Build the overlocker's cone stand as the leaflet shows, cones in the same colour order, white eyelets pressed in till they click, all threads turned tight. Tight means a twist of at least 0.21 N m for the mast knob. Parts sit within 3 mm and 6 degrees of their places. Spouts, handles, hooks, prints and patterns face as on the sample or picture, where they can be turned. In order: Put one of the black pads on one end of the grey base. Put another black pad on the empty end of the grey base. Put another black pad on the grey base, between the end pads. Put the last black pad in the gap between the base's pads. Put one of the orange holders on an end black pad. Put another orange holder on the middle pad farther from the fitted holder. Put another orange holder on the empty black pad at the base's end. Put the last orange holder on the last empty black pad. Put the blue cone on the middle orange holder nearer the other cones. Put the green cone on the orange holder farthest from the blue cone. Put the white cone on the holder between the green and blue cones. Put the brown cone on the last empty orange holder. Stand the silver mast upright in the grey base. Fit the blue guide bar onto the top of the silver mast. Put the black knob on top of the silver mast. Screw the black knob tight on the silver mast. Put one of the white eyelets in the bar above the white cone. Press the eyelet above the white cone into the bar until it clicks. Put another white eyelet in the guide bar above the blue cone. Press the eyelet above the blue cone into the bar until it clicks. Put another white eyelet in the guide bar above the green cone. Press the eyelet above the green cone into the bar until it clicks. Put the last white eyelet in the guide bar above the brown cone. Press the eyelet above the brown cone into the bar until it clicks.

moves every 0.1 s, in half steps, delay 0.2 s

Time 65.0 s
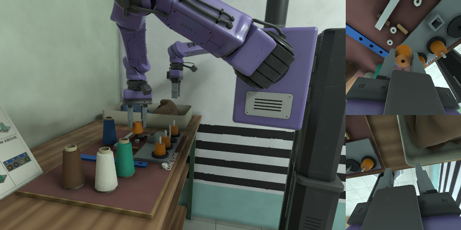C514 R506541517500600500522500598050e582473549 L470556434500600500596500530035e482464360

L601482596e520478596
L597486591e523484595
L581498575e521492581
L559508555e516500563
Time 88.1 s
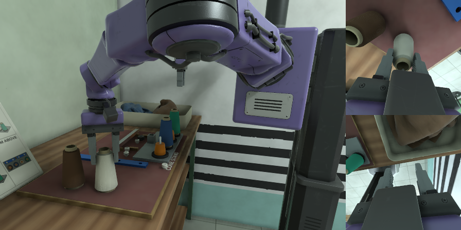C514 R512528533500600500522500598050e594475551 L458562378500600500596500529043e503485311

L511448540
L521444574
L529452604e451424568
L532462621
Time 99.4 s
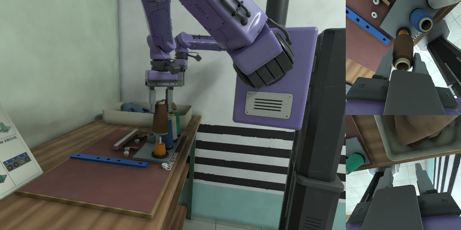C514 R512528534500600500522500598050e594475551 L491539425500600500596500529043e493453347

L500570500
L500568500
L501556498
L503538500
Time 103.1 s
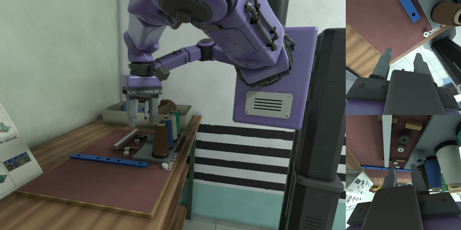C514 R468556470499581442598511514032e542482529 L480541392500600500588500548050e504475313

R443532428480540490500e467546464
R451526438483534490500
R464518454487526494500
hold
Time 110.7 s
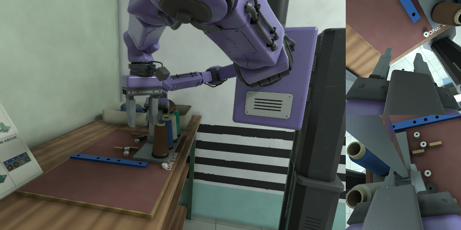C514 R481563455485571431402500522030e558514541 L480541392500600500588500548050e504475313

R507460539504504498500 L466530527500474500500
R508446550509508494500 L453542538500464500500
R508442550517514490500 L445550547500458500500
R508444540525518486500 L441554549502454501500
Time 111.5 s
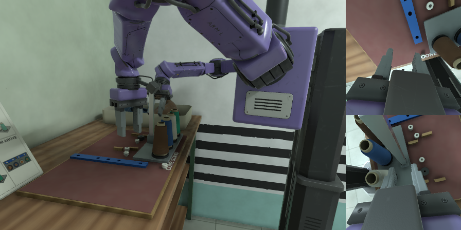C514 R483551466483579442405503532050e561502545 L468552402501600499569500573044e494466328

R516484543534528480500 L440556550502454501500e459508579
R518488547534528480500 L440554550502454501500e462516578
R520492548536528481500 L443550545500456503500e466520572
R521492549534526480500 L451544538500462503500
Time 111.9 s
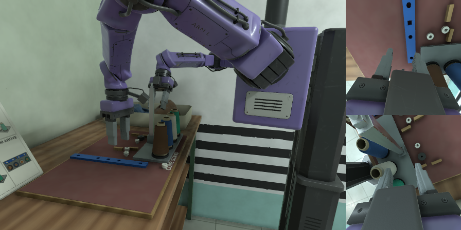C514 R485546471485591460412506547050e559493544 L458561410501600500546500589044e486467341

R523494551534526480500 L465532529502472501500
R525492555533526482500 L480518515502484501500
R529492560532524483500
R534490569528522485500
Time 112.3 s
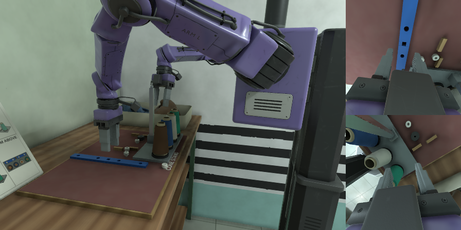C514 R488545479491598481421505562050e558485543 L450569417500600500526500597044e481470353

R540490585521516488500e537482517
R547490602e566500535
R552490616505504496500e591512545
R555490623e601520545
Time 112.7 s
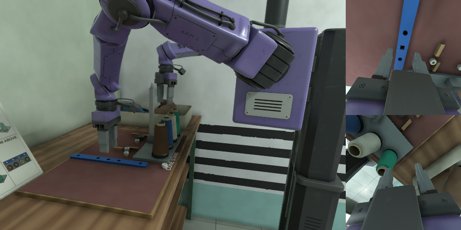C514 R493543490498600498431501572050e560479543 L449570417500600500523500597044e480470354

R552492610e593518535
R541492588e577518526
R527496559e547516514 L500500500
Re523508506
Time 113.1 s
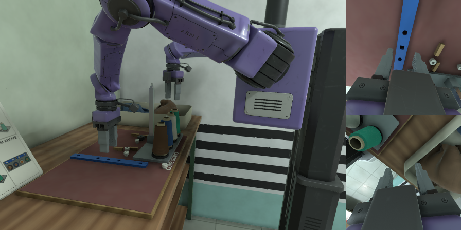C514 R502541510500600500432500573050e576481550 L449570418500600500523500597044e480470354

R505500511
hold
hold
L498510496
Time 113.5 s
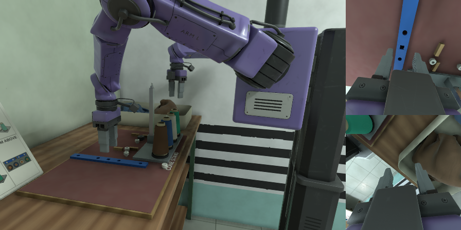C514 R506541517500600500432500573050e582483551 L449570418500600500523500597044e480470354

L497524493
L497540493
R500500500 L498548496
L498546499
L500536500
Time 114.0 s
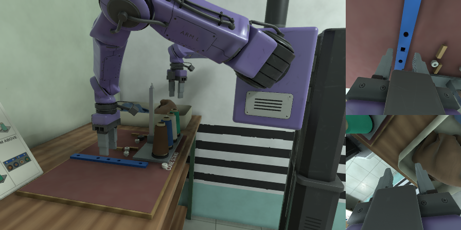C514 R506541517500600500432500573050e582483551 L448573417500600500523500597044e480472354

L500524500
L500512500
hold
hold
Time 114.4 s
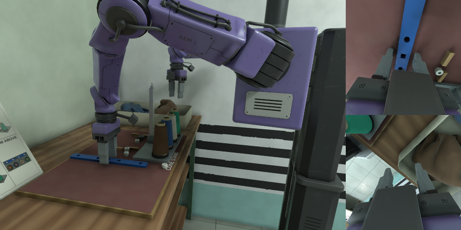C514 R506541517500600500432500573050e582483551 L448580417500600500523500597044e478475356

hold
L500500500500500500460
L500500500500500500460
L500500500500500500469
hold
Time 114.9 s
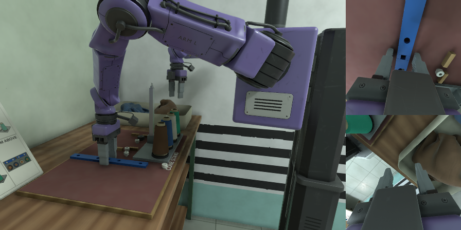C514 R506541517500600500432500573050e582483551 L448580417500600500523500597031e478475356

L500488500e501500491
L500468500
L502440501500508500500
L502410504500520500500
L507394507500534500500e523462472
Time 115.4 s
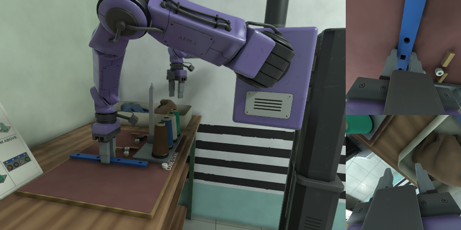C514 R506541517500600500432500573050e582483551 L448580417500600500523500597027e478475356

L508392513500544500500e520468475
L511402515498548499500e517474480
L512410518498548499500e514476490
L514416522498548499500e512476496
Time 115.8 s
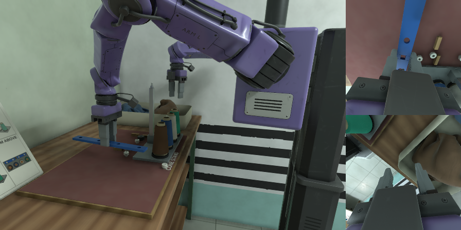C514 R506541517500600500432500573050e582483551 L449563418500600501537500593027e482468351

L516420526500548500500e510480500
L518426530500548500500
L520430531500546500500
L522434535500546500500
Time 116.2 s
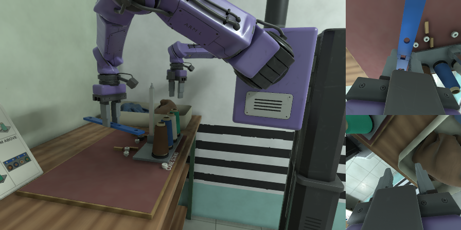C514 R506541517500600500432500573050e582483551 L451550421500600500559500581027e484465350

L524438539500548500500
L524440542500548500500
L527444544500548500500e501490523
L531448546500548500500
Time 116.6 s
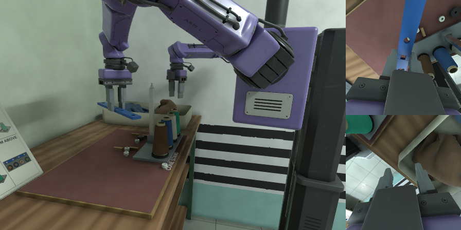C514 R506541517500600500432500573050e582483551 L455537427500600500581500559027e485461351

L533452550501546498500
L533454553501546498500
L535454557500546500500
L538458561500548500500
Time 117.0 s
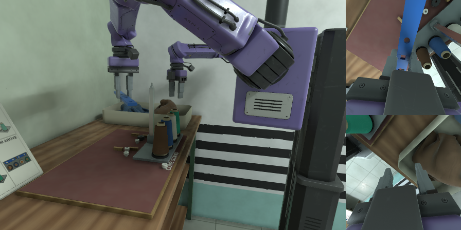C514 R506541517500600500432500573050e582483551 L459528434500600500594500534027e486459356

L541460566500548500500e497494552
L544464573500548500500e498498558
L549466579500546500500e501498564
L548470578500542500500
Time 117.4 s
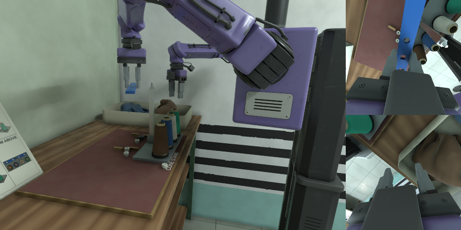C514 R506541517500600500432500573050e582483551 L465521444500600500600500508027e486457363

L543476567500534500500
L531482549500522500500
hold
L506496509503504500500
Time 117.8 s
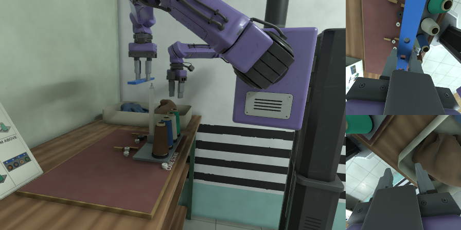C514 R506541517500600500432500573050e582483551 L473516457500600499599500483027e487456374

hold
hold
hold
L515502489
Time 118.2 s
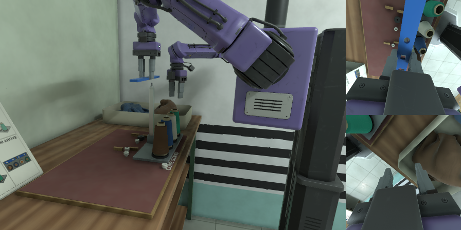C514 R506541517500600500432500573050e582483551 L475515460500600500598500478027e487456377

L529504476
L533506472
L526508477
L515510486498502499500
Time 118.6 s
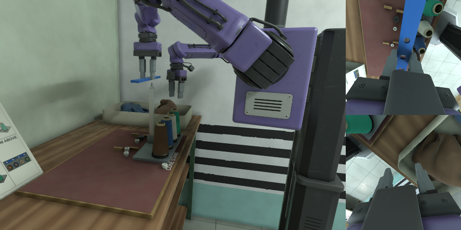C514 R506541517500600500432500573050e582483551 L477515459500600500597500478027e487456375

L506514495e493508495
L503518500e491512499
L500520500500500500500
L501516498
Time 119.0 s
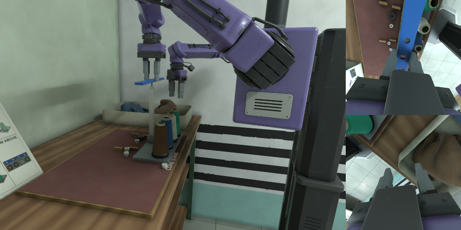C514 R506541517500600500432500573050e582483551 L481517456500600500597500477027e487455372

hold
hold
hold
L500504500
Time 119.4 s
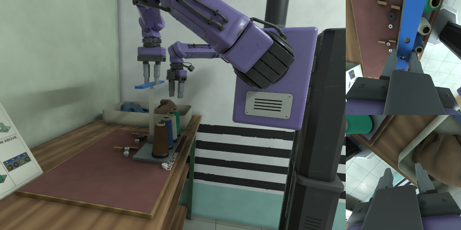C514 R506541517500600500432500573050e582483551 L481520456500600500597500477027e486457372

L500506500
L500514500500496500500
L500516500500494500500
L500514500500494500500
L500508500
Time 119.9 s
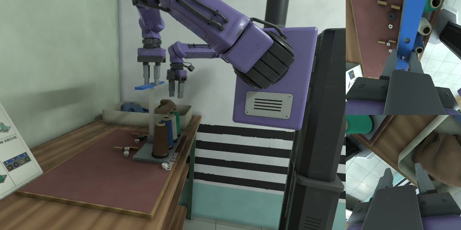C514 R506541517500600500432500573050e582483551 L481520456500600500597500477027e486457372

hold
hold
L500502500500500500510
hold
hold
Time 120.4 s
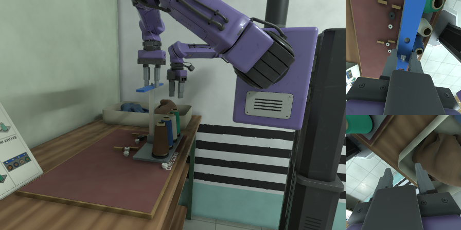C514 R506541517500600500432500573050e582483551 L481522456500600500598500480027e486457373

hold
hold
hold
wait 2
L500496500
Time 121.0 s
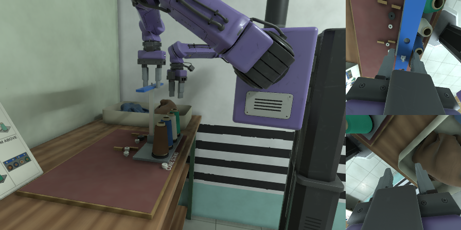C514 R506541517500600500432500573050e582483551 L481523456500600500598500480037e486457373

L498478499
L493456503500498500500
L481442509498490499500
L470442515498482496508e512486521
L460456518496470495500e510492531
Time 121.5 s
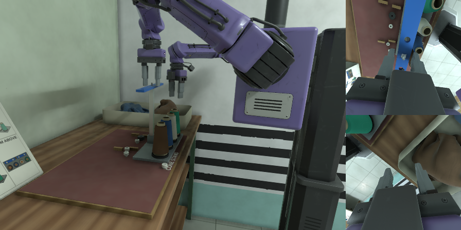C514 R506541517500600500432500573050e582483551 L480520456500600500598500480037e487456372

L457470519496460495500
L457482519495454494500
L461486517495452494500
L464490516495452494500
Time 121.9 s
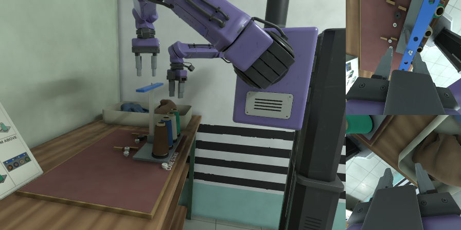C514 R506541517500600500432500573050e582483551 L475512459503600499600497495045e489454377

L466492517496452492500
L467494516496452492500
L467496516496452492500e502512536
L468496514495452494500e502514536
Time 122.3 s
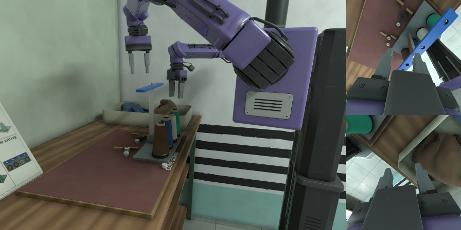C514 R506541517500600500432500573050e582483551 L468510461508600497597493522045e491453384

L470498515495452494500
L470498515495452494500
L470500515495452494500
L470500515495452494500
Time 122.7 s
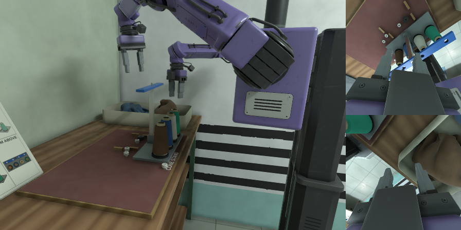C514 R506541517500600500432500573050e582483551 L463509464513599497587490549045e491455390

L471500514496452492500
L472502515496452492500
L472504515496452492500
L473508517495452494500
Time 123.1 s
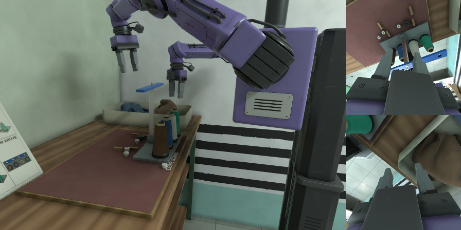C514 R506541517500600500432500573050e582483551 L458509467518598498569489571045e492459396

L471510516495452494500
L474514516495452494500
L477516515495452494500
L478520514495452494500
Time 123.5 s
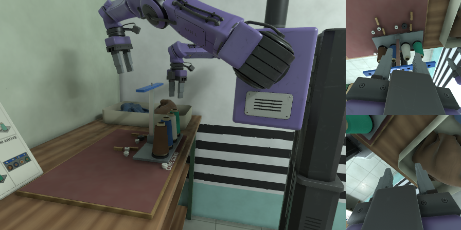C514 R506541517500600500432500573050e582483551 L453510469523597501546488588045e492464403

L481524513496452492500
L486530512496452492500
L490532510496452492500
L493534510495452494500
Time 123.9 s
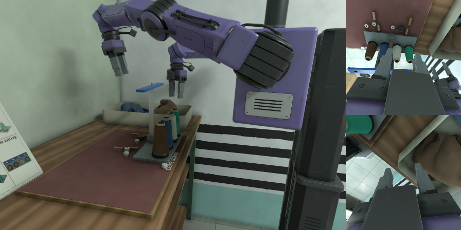C514 R506541517500600500432500573050e582483551 L450513472526596505520490597045e492471408

L497536508495452494500
L500538507495452494500
L504540505496452492500
L505542503496452492500e486484471
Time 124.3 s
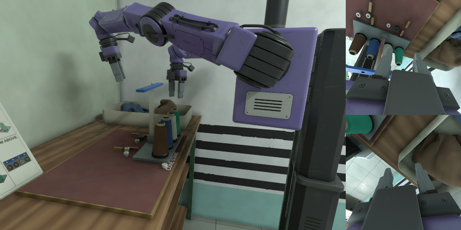C514 R506541517500600500432500573050e582483551 L448519474528595509492493599045e491474408

L509546504496452492500e488484469
L513550502496454492500
L519558501495458494500
L528578498496472495500
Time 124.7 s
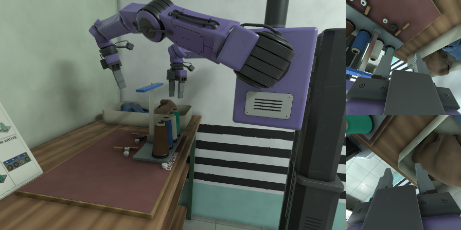C514 R506541517500600500432500573050e582483551 L449526474529594515464497593045e489471404

L541598495
L551616490
L561622487
L563624484e489508487
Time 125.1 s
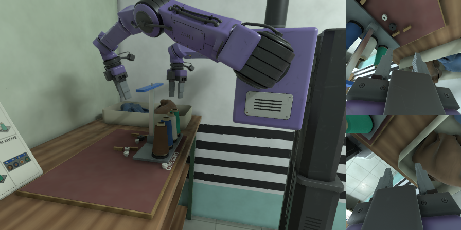C514 R506541517500600500432500573050e582483551 L452536475529594518448500585045e488469400

L565618485
L554600487
L541576490
L523544495
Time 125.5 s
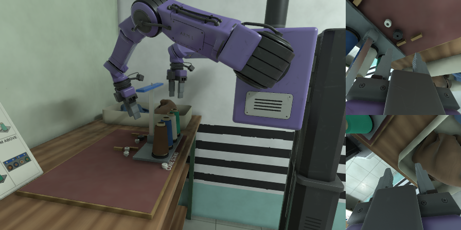C514 R506541517500600500432500573050e582483551 L463559472530594518447500585045e486470398

L514520498
hold
L500500500500498500500
hold
